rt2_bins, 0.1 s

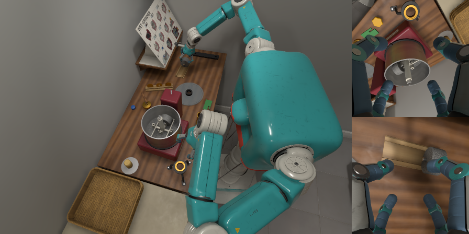R 371 -595 985, 25 -20 -95, -75 -66 -5, 60, tips 0 -37 123, 37 0 123, 0 37 123, -37 0 123. L 332 150 1219, 25 -11 -96, 18 98 -7, 79, tips 0 47 123, 46 0 123, 0 -46 123, -46 0 123. Base. Camera 343 433 1885, 7 -52 -85, -100 -5 -5

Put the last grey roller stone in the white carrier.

0 124 114 123 134 125 115 134 128 128 128 128 128 128 128 128 128 128 128 128 128 128 128 128 128 128 95 128 128 128 128 128 128 128 128 128 128 128 128 128 128 128
